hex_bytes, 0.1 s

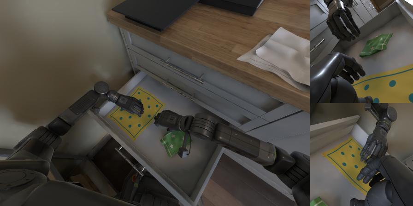R 4 553 158, -15 99 8, -86 -17 48, 40, tips 15 20 125, 21 74 126, 4 75 125, -12 74 122, -28 76 109. L -150 609 255, 33 94 -12, -88 35 33, 42, tips 15 -19 124, 21 -75 125, 4 -76 125, -12 -73 122, -28 -77 110. Base. Head 14 46. Camera 1153, -6 88 46, 100 7 0

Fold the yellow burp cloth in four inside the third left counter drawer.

83E85E80F8207FB81470780080080080080080080080080080080080080080080076D7FE7F97938228587208008008008008008008008008008008008007FB7EF801800800800800800
